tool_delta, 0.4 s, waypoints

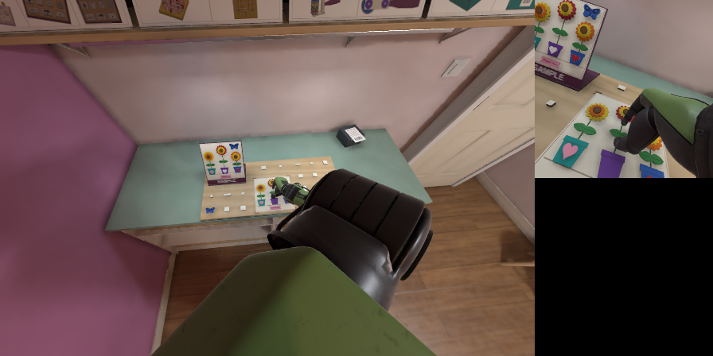R 34 828 448, -29 95 4, -6 -6 100, 14, tips 15 27 124, 15 67 126, 6 43 72, -10 40 65. Base. Head -46 57. Camera 867, 0 84 54, 100 0 0

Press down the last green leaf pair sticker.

R500494502505489502499t500500500i499500499m500500502r500500500 B500500500
